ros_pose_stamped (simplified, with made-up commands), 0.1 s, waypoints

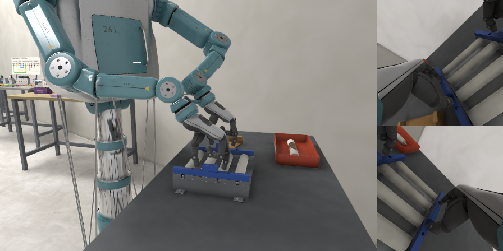R 522 -23 88, 1 -1 -100, 90 44 1, 38, tips 15 10 124, 15 83 126, 6 43 74. L 433 159 89, 1 -1 -100, -90 -43 0, 38, tips 15 -10 124, 15 -83 125, 7 -44 73. Base. Camera 933 -566 359, -65 72 -24, 74 67 0
right_pose: {position: {x: 0.5222, y: -0.0232, z: 0.0882}, orientation: {x: 0.530, y: 0.848, z: -0.002, w: 0.008}}
right_gripper: {position: 0.0383}
right_thumb: {thumb_x: 0.0153, thumb_y: 0.0101, thumb_z: 0.1244}
right_index: {index_x: 0.0151, index_y: 0.0834, index_z: 0.1256}
right_middle: {middle_x: 0.0063, middle_y: 0.0433, middle_z: 0.0736}
left_pose: {position: {x: 0.4334, y: 0.1595, z: 0.0893}, orientation: {x: 0.845, y: -0.535, z: 0.008, w: 0.004}}
left_gripper: {position: 0.0381}
left_thumb: {thumb_x: 0.0152, thumb_y: -0.0104, thumb_z: 0.1244}
left_index: {index_x: 0.0148, index_y: -0.0831, index_z: 0.1253}
left_middle: {middle_x: 0.0066, middle_y: -0.0438, middle_z: 0.0735}
base: {forward: 0.0000, left: 0.0000, turn_left: 0.000}

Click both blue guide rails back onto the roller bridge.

right_pose: {position: {x: 0.5240, y: -0.0313, z: 0.1428}, orientation: {x: 0.534, y: 0.846, z: 0.001, w: 0.002}}
right_thumb: {thumb_x: 0.0154, thumb_y: 0.0106, thumb_z: 0.1244}
right_index: {index_x: 0.0150, index_y: 0.0837, index_z: 0.1256}
right_middle: {middle_x: 0.0063, middle_y: 0.0437, middle_z: 0.0743}
left_pose: {position: {x: 0.4288, y: 0.1656, z: 0.1424}, orientation: {x: 0.845, y: -0.535, z: 0.008, w: 0.003}}
left_gripper: {position: 0.0384}
left_thumb: {thumb_x: 0.0152, thumb_y: -0.0105, thumb_z: 0.1244}
left_index: {index_x: 0.0148, index_y: -0.0824, index_z: 0.1253}
left_middle: {middle_x: 0.0066, middle_y: -0.0438, middle_z: 0.0745}
base: {forward: -0.0003, left: -0.0001, turn_left: 0.000}
